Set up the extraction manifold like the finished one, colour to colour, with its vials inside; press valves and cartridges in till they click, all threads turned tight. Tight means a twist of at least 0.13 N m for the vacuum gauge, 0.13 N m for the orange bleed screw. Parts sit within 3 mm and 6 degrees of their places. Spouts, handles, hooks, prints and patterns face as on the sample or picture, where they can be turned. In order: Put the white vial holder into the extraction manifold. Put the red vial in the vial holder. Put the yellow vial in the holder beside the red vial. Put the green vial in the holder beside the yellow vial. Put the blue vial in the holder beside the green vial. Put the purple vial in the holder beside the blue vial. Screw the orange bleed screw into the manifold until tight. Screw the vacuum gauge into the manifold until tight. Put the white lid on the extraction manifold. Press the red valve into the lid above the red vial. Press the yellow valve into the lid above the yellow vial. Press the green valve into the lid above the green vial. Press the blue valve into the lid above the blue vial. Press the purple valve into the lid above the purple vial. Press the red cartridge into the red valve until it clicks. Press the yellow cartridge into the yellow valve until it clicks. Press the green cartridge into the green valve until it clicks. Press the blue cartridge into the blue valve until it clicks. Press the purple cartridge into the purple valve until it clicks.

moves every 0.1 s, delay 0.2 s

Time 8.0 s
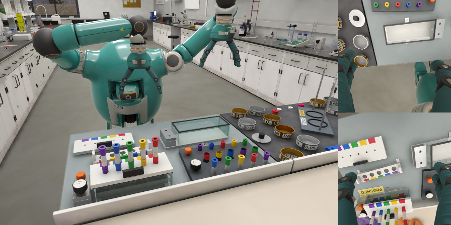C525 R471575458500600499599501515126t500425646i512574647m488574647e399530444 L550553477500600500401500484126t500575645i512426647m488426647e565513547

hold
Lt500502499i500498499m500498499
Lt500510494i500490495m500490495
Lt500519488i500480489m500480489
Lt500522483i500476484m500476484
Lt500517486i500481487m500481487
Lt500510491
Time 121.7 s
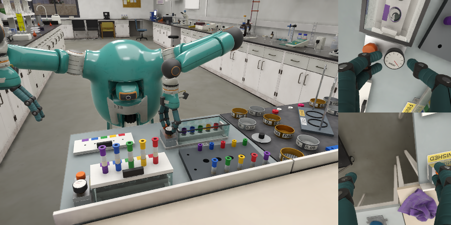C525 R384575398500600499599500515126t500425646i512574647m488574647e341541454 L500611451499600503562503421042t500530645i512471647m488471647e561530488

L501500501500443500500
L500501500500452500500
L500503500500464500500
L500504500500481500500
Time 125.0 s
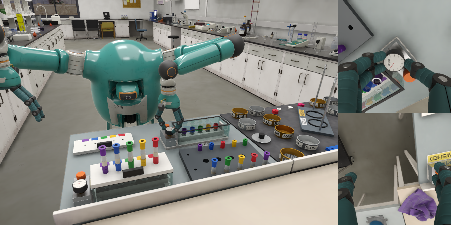C525 R384575398500600499599500515126t500425646i512574647m488574647e341541454 L500613452503600499415503553030t500524645i512477646m488478647e562536486

L501501500500559501500
L501501500500559500500e503502503
L501501500500559500500
L501500500501557500500
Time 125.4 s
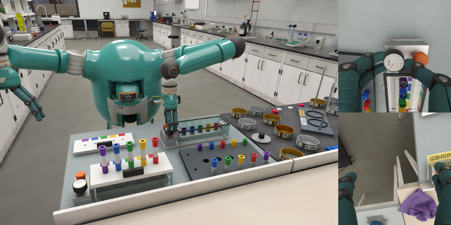C525 R384575398500600499599500515126t500425646i512574647m488574647e341541454 L500613452500600497486503599030t500524645i512477646m488478647e564538487

L501500500501548500500
L500501500500536500500e500501500
L500501500500520500500
hold
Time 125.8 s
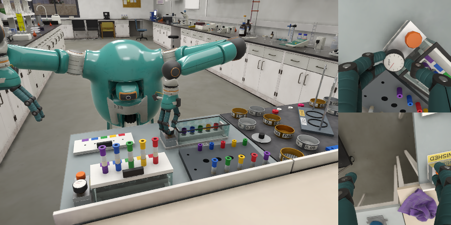C525 R384575398500600499599500515126t500425646i512574647m488574647e340541454 L500613452498600499562502578030t500524645i512477646m488478647e565540488

hold
hold
L500500500t500493498i500506498m500506498
L500499500t500501500i500501500m500501500
L500497500t500501500i500499500m500499500
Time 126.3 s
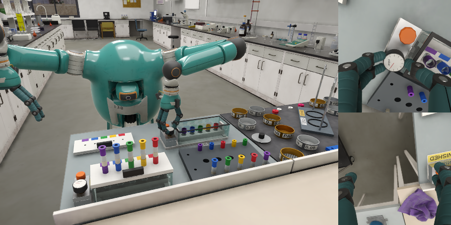C525 R384575398500600499599500515126t500425646i512574647m488574647e341541454 L500613452498600499575502566030t500524645i512477646m488478647e565540488

L500495500500498500500t500502500i500497500m500497500
L500495500500487500500t500503500i500496500m500496500
L500497500500473500500t500503500i500496500
L500499500500458500500i500497500m500496500e498495500
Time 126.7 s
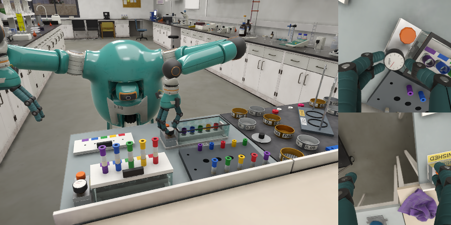C525 R384575398500600499599500515126t500425646i512574647m488574647e341541454 L500611452498600499569502572036t500527645i512474647m488474647e565539488

L499500501500447499500i500498500
L499500501500443499500t500501500
L499500500500441500500e497495498
L499500499500441500500
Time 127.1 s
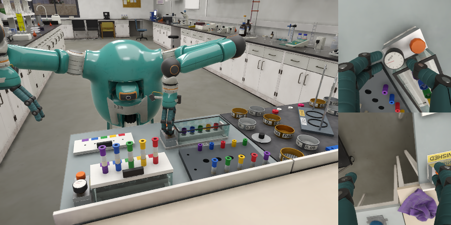C525 R384575398500600499599500515126t500425646i512574647m488574647e341541454 L500611452500600498515502599041t500529645i512472647m488471647e565538488

L499500499500442500500
L499501500500442500500e497495498
L500500500500441500500
L500500499500441500500
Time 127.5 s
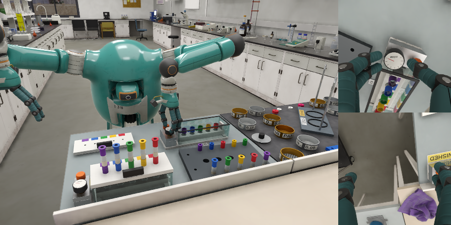C525 R384575398500600499599500515126t500425646i512574647m488574647e340541454 L500611452502600499426503567042t500530645i512471647m488471647e563536487

L499500499500441500500e496495498
L499500499500442499500
L500500499500442499500
L501500499500442500500e498494501
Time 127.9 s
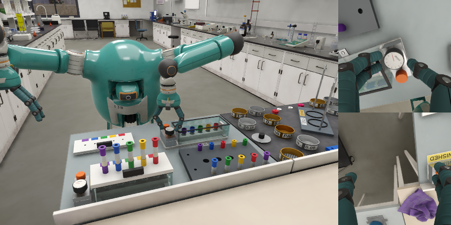C525 R384575398500600499599500515126t500425646i512574647m488574647e341541454 L500611451503600501400503497042t500530645i512471647m488471647e561534486

L501500500500442500500
L500499500500442500500
L500500499500441500500e500496502
L501500499500441500500
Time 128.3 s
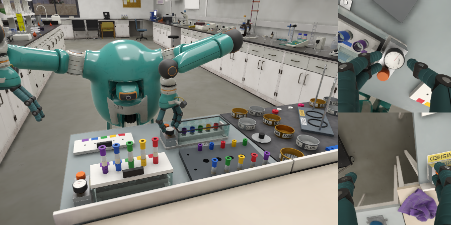C525 R384575398500600499599500515126t500425646i512574647m488574647e341541454 L500611451502600503438504422042t500530645i512471647m488471647e560532486

L501500500500442500500e499494503
L501500500501442500500
L501500500501441499500
L501500501500442499500e500494504
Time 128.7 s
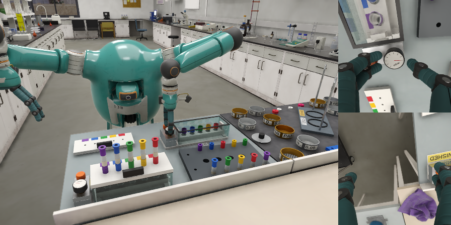C525 R384575398500600499599500515126t500425646i512574647m488574647e340541454 L500611451499600504532504405042t500530645i512471647m488471647e560530487

L501500501500442500500
L501500501500441500500
L500500501500443500500e498493503
L500501501500452499500
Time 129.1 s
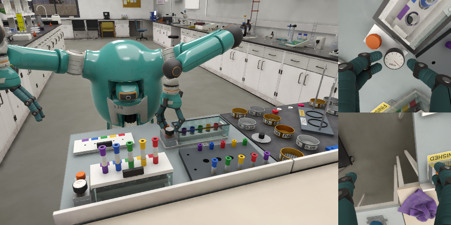C525 R384575398500600499599500515126t500425646i512574647m488574647e340541454 L500611451497600502588503453042t500530645i512471647m488471647e561528489

L499502500500464500500
L500504500500481500500
L501504500500494500500
L500503500
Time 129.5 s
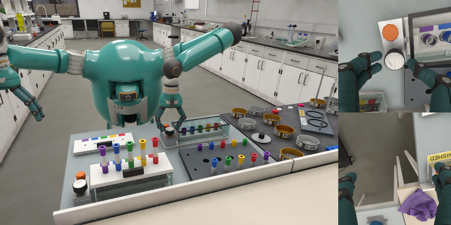C525 R384575398500600499599500515126t500425646i512574647m488574647e340541454 L500612451497600500599503516042t500530645i512471647m488471647e560526489

hold
hold
Lt500497501i500504500m500505500
Lt500496501i500505500m500506500
Lt500495500i500505500m500506500
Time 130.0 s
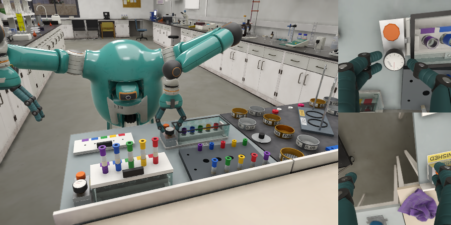C525 R384575398500600499599500515126t500425646i512574647m488574647e340541454 L500612451498600500598502517042t500530645i512471647m488471647e560526489

L500503500500503501500t500494500i500505500m500506500
L499503500500514501500t500494500i500505500m500502500
L500503500501527501500t500494500i500501500
L500502499501542500500t500497499i500503499m500504499e500504497
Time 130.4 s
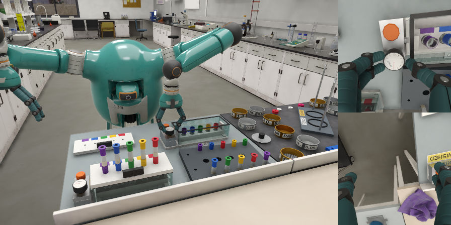C525 R384575398500600499599500515126t500425646i512574647m488574647e341541454 L501612451498600500599502516034t500527646i512476647m488476647e560526489

L500502499500553500500t500491496i500507497m500509497
L499501499500558501500t500486495i500513496m500513496
L499501499500559501500t500484494m500513496e501505497
L499500499500559501500t500485495
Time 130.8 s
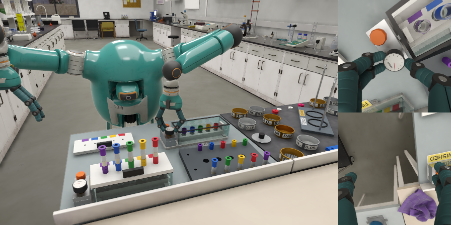C525 R384575398500600499599500515126t500425646i512574647m488574647e341541454 L500613451498600503587503451030t500525645i512477646m488478647e560529488

L499500499500559500500e499503496
L499500499500559500500
L499500499500558501500
L498500500500558501500e501504498
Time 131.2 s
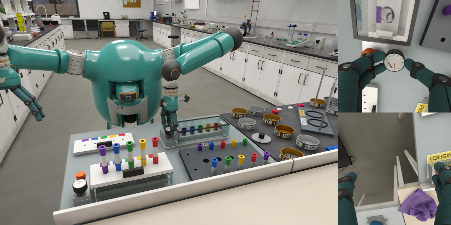C525 R384575398500600499599500515126t500425646i512574647m488574647e341541454 L500613451500600504527504404029t500524645i512478646m488478647e560531486

L498500500499559501500
L498500500499559501500e500502499
L498500500500559500500
L498500500500558500500
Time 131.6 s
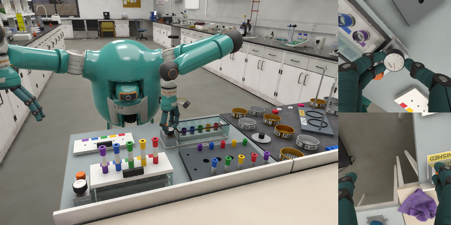C525 R384575398500600499599500515126t500425646i512574647m488574647e341541454 L500613451502600503435504424029t500524645i512477646m488478647e560533485

L499500501500559501500e503505501
L499500501500559501500
L499501501500558501500e502501502
L499500501500559501500
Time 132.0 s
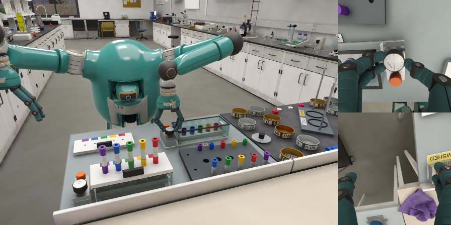C525 R384575398500600499599500515126t500425646i512574647m488574647e341541454 L500613451504600501401504490029t500524645i512477646m488478647e561535485

L500500501500558501500
L500500501500558501500
L500500501500559500500e504503503
L500500501500559500500
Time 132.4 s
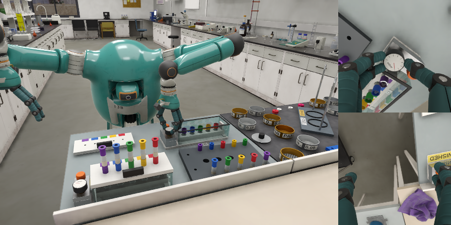C525 R384575398500600499599500515126t500425646i512574647m488574647e340541454 L500613452502600499429503570029t500524645i512477646m488478647e562536486

L501500500500559501500
L501500500500559501500e503505503
L501500500500557500500
L500500500500548500500
